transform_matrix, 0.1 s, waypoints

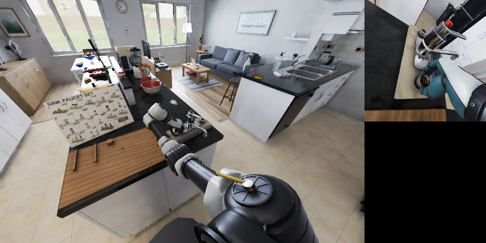R 527 -433 54, 0 -1 -100, -49 -87 1, 29, tips 9 22 124, 25 66 126, 7 67 125, -10 43 56, -22 42 51. Base. Head -42 38. Camera 59 -62 624, 58 -52 -63, -67 -74 0
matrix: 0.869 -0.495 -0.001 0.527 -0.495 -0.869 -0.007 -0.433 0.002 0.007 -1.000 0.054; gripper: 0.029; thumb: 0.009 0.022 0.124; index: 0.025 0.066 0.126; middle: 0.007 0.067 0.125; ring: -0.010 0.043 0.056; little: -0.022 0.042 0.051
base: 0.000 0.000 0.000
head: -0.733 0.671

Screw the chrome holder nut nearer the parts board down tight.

matrix: 0.867 -0.498 -0.002 0.529 -0.498 -0.867 -0.004 -0.432 0.000 0.005 -1.000 0.054; gripper: 0.034; thumb: 0.009 0.019 0.124; index: 0.025 0.069 0.126; middle: 0.006 0.070 0.125; little: -0.021 0.042 0.051
head: -0.727 0.673
